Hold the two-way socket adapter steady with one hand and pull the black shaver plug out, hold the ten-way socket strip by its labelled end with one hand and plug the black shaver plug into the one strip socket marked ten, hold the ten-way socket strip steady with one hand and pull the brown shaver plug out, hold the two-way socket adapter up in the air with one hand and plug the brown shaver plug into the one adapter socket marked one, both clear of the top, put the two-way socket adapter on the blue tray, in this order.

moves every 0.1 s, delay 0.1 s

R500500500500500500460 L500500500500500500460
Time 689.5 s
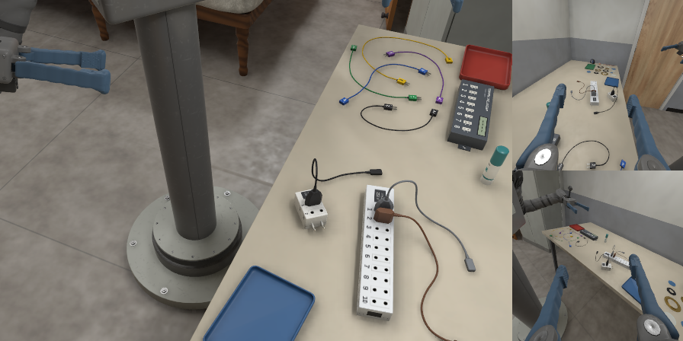C547 R443610405593529522532466411124e355655436 L584619476472518406405507529124e548637594

R504502500500500501460 L498501498501500500460
R510505499500501504460 L495504494501500500460
R522511498500502508500 L490507488503500499500
R534518496500503513460 L486511482504501499460
R546524495500504517460e511485466 L480515476506501499472
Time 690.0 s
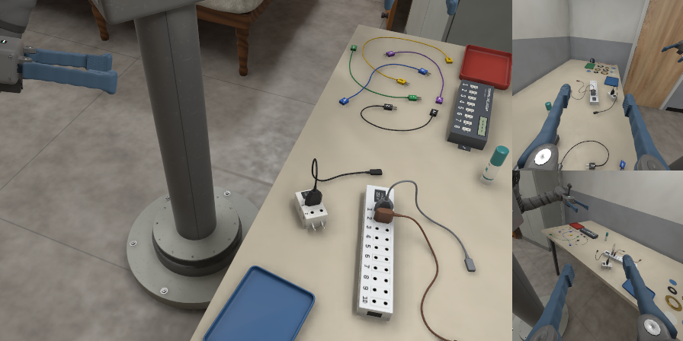C547 R446611405592533522533468411087e355654435 L583620474472519406405507529095e548637594

R554529494500505520460e518481457 L476519470507501499500
R559531494499506522460e527478450 L472522465508501499500
R562532493499507523460e535475446 L469524463509501498500
R563533493499507523468e545473446 L468525461509501498500
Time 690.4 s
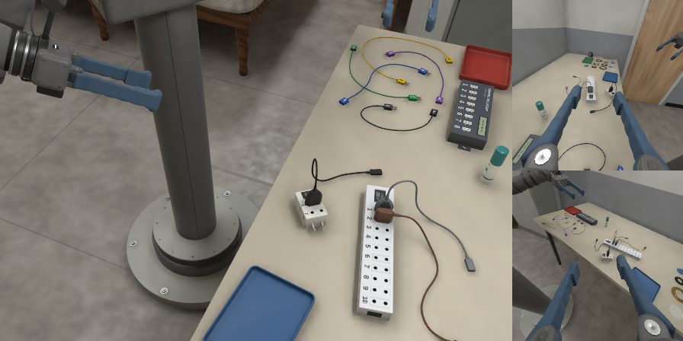C547 R464621403583553518535476409052e363646418 L574626464471527408405506531067e553635591

R562533493499507523500e554473448 L468525461509501498500
R562533493499506523500e562473453 L468524461509501498500
R562532494499506523500e569472458 L468524461509501498500
R563532494499506524500e571465461 L468525461510501498500
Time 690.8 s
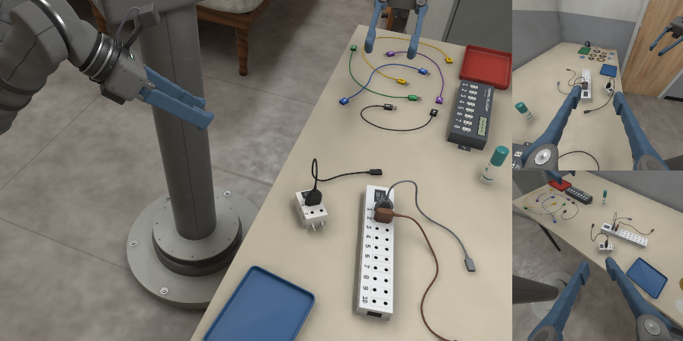C547 R482630401570570514534484408034e375640405 L565633453471535411406505533067e560631588

R563531494499506524500e570455463 L468525461510501498500
R562532494499506524500e569447466 L468525462510501498500e531494458
R561532494499507523500e571442473 L468524462509501498500
R559535494499506522500e572450485 L469524462509501499500
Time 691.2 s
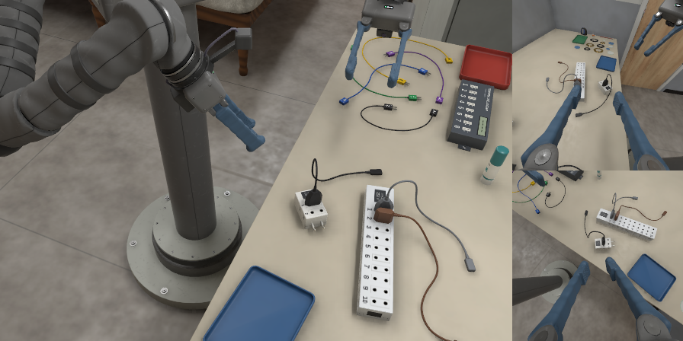C547 R504642399546588510532494405034e404623391 L554642439470547417406503535067e574627573

R557539494499506520500e572459495 L469523462509501499500
R547544496499504515500e560476504 L472521465508501499500
R536548499499503509500 L476518470507501498500
R523544501499502504500 L481514477506500498500
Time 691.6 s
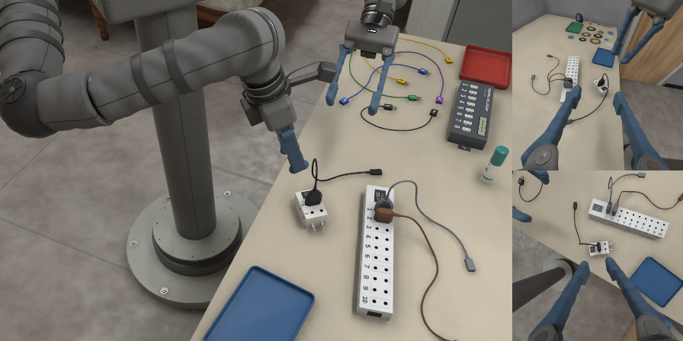C547 R520653397528596508528500404034e421613389 L545649428470554421407501536067e576633560

R514535502 L485511483
R508523502 L490507489503500499500
L495504494
hold
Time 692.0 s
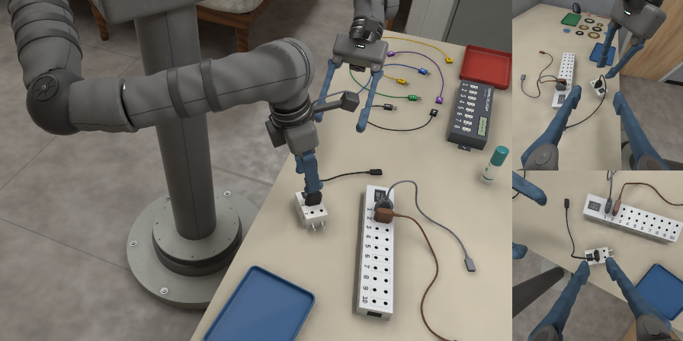C547 R526665398525597507526500403034e427616392 L540653422471559424407500537067e576638549

L499501499
hold
hold
hold
R501506500
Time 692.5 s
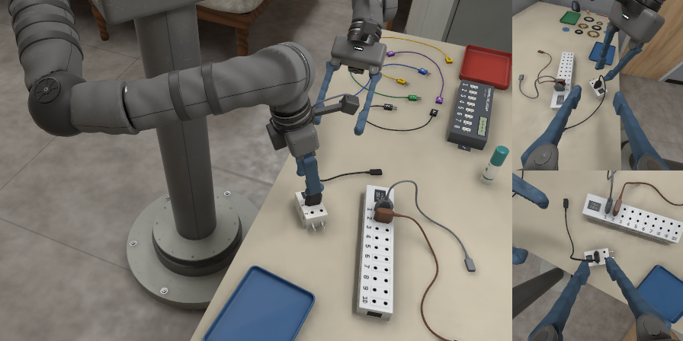C547 R526666398525597507526500403034e427616393 L539653421471559425407501537067e576638549

R502512501e501502501
R504520501e503503502
R506525502e504505504
R507526502
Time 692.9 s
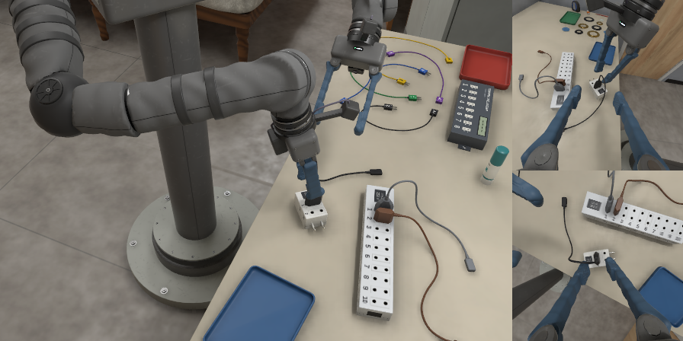C547 R527671398525597507526500403034e428617393 L539653421471559425407501537067e576638549

R506525502
R505521501
R504517501
R503511500
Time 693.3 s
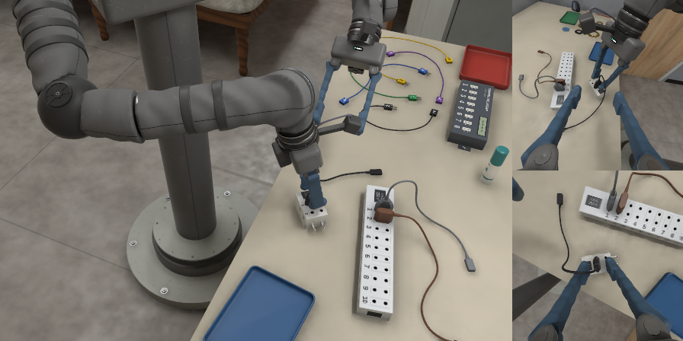C547 R529678399525597507526500403034e429620395 L539653421471559425407501537067e576638549

hold
hold
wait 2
R500500500500500500466
hold
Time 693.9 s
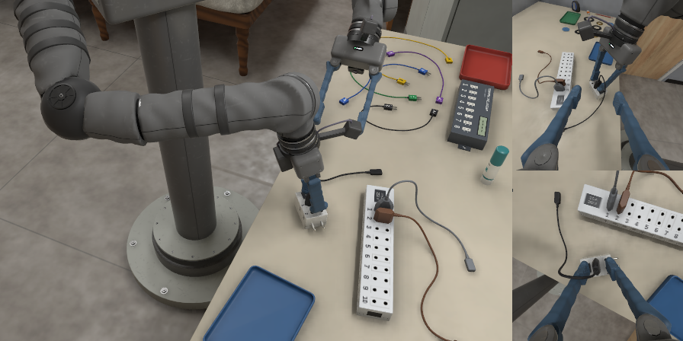C547 R529680399525597507526500403034e429621395 L539653421471559425407501537067e576638549

hold
hold
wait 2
R500500500500501500500 L500501499
R500500500500503500500 L499504497
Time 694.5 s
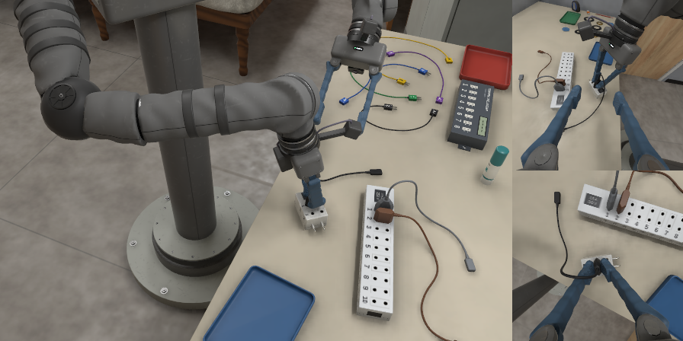C547 R529680399525597507526500403012e429621395 L539653421471559425407500537067e576638549

R500500501500507500500 L497508494
R500500500500511500500e499497498 L495513491
R501500500500515500500e499496498 L494519488
R501499499500519500500e500495497 L493524484
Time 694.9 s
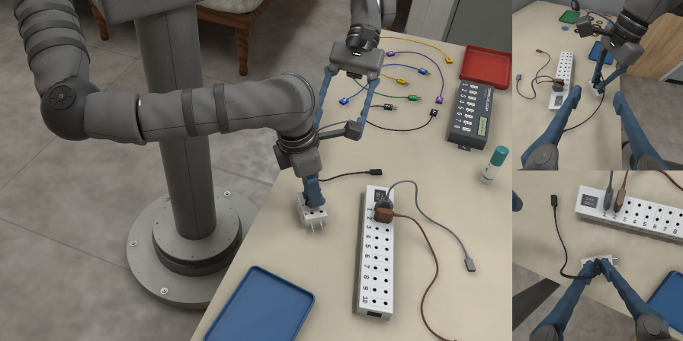C547 R529680399526597505518500402012e429621396 L538656419470559425407500537067e575639548

R501499500500521500500e501494497 L491529481500499500500
R501499500500522500500e501492497 L490532478
R501500500500522500500e502489496 L488533478
R501500500500522500500e503488496 L489532479500499500500
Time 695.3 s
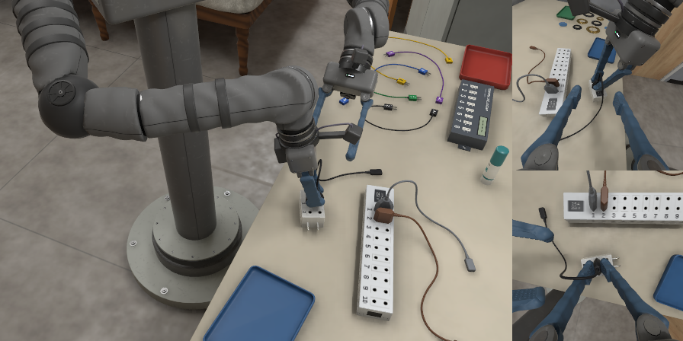C547 R530680399526597499496500400012e429619395 L535665413471559425407500536067e571645543

R501500500500521500500e504487496 L490529481
R501500500500519500500e505489497 L492525484500499500500
R501500500500516500500e504492498 L494519487
R500500500500512500500e503493499 L496514491
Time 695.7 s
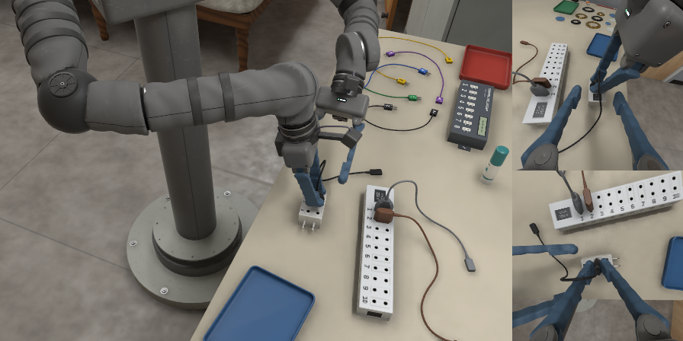C547 R530680399525597493473500404012e431616393 L532674407471559424407500536067e566650538

Re502493498 L497509494
R500500500500504500500
hold
Re501495499
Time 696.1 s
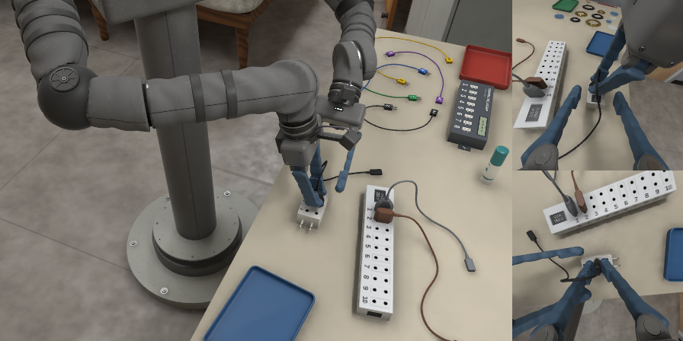C547 R530680399524597490465500406012e431613393 L531677405471559424407500536067e564652536

hold
hold
hold
hold
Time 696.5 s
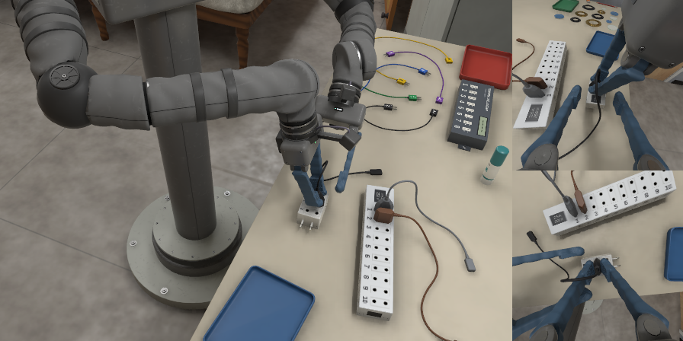C547 R530680399524597490464500407012e432612393 L531677405472559424406500535067e564652536

L499505498
L498510496
L497516493
L496520491
L497522490
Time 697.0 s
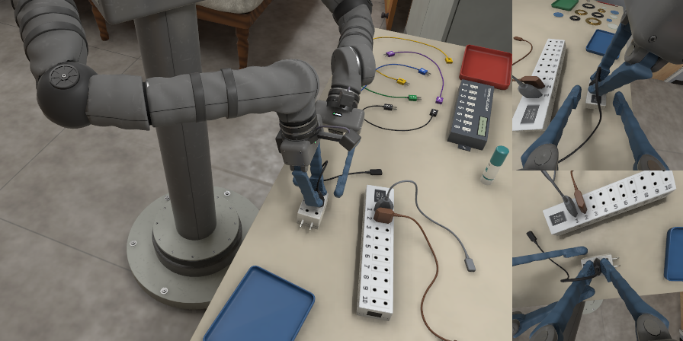C547 R530680399524597490464500407012e432612393 L531680404471559424407500535067e562653535

L496521491
L497518492
L498514494
L499509495
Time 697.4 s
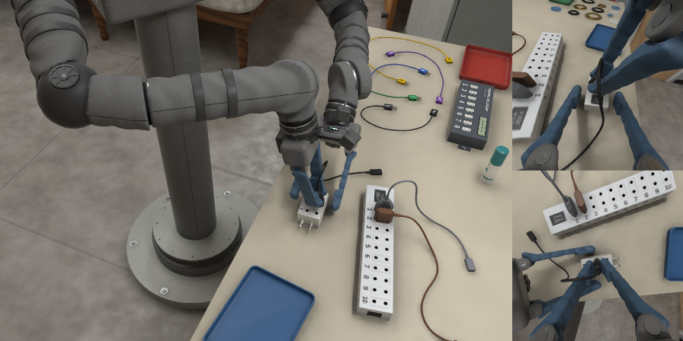C547 R530680399524597490464500407012e432612393 L530687401471559424407500536067e559656533

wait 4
L500500500500500500460
L500500500500500500460
L500500500500500500460
hold
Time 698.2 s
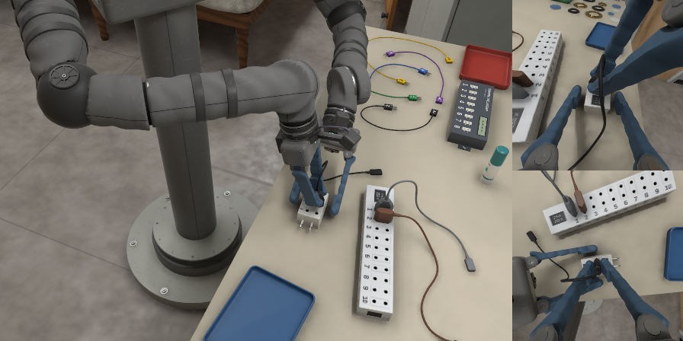C547 R530680399524597490464500407012e432612393 L529688400471559424406500535067e559656532

hold
L500500500500500500460
L500500500500500500490
L500500500500500500490
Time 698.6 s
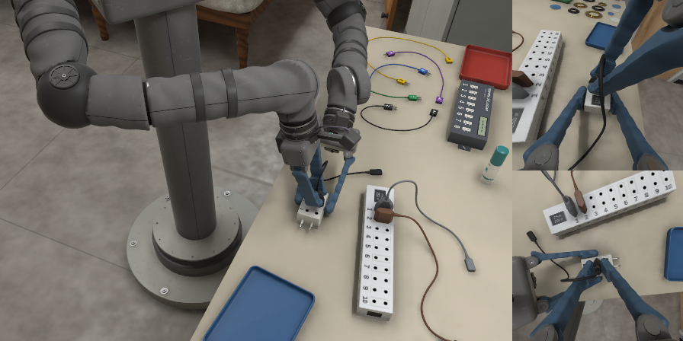C547 R530680399524597491464500407012e432612393 L529688400471559424406500535044e559656532

R500497500 L500501500500500500490
R500494500 L500503500
R500489500 L500505500
R500486500 L500507501
R500482501
R501480501
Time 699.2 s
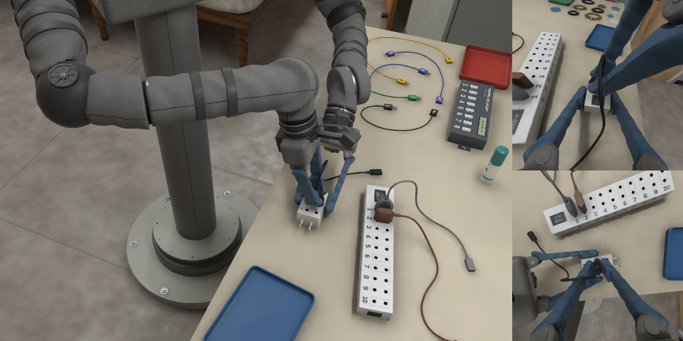C547 R530678398524597490464500407012e432611392 L529688400471557423407501536044e558657532

R500480499501500499500
R498487497503500499500 L500504501
R497492493506500498500 L500502501
R496494489511500497500
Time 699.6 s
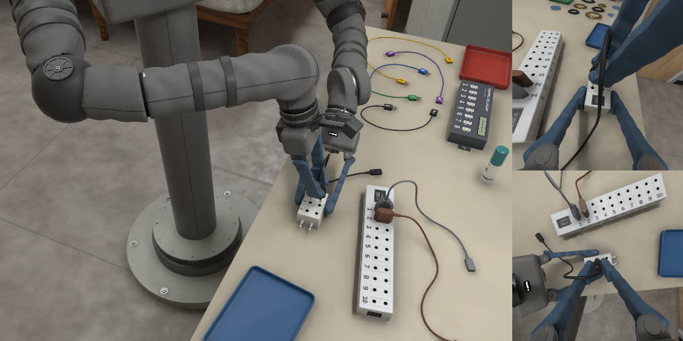C547 R530673398525596491464501407012e431608391 L529688400471558424406500535044e558657532

R495496486514500495500
R494497484516500494500
R494498486514500494500
R496499489511500495500
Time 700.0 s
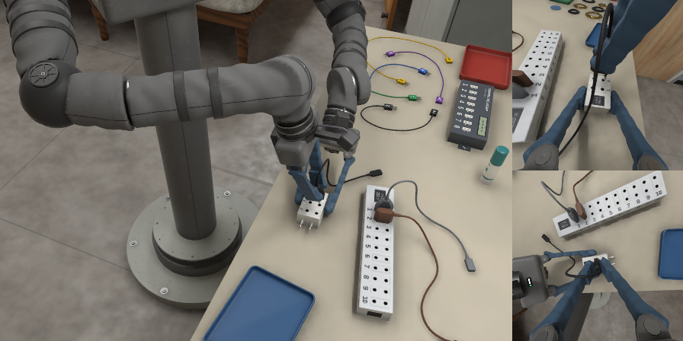C547 R529671395529596504465514408012e426610390 L529688400471558424406500535044e558657532

R497499492507500497500
hold
hold
hold
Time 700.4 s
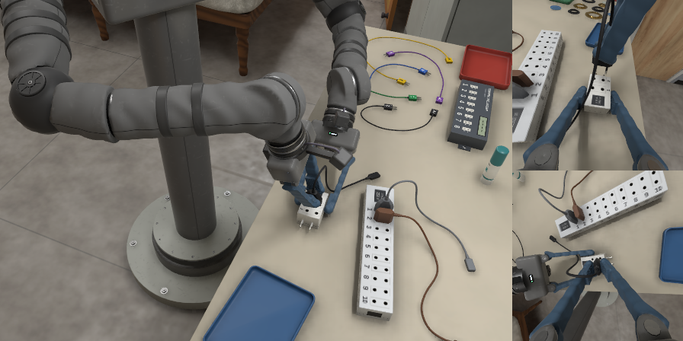C547 R527670392533593513466525410012e423612390 L529688400471558424406500535044e558657532

hold
hold
L500501500501500500534
hold
hold
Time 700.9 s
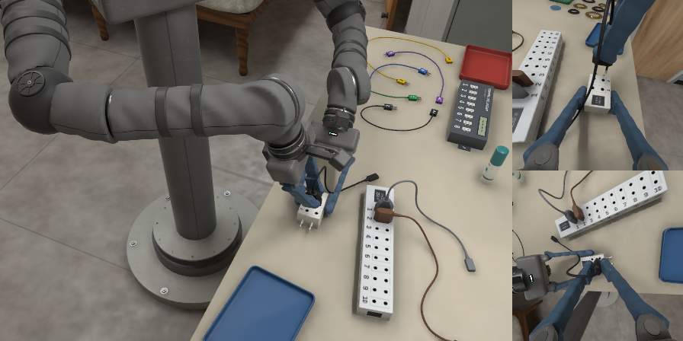C547 R527670392533593514466525410012e423612390 L529688400471558424406500535044e558657532

hold
hold
L500500500
hold
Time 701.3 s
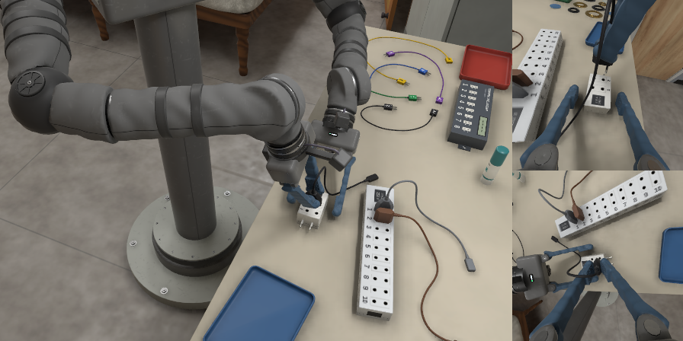C547 R527670392533593514466525410012e423612390 L529689400471559424406500535078e558657532

L501496502
L502490505
R501494499 L504480510
R501486498 L506470515
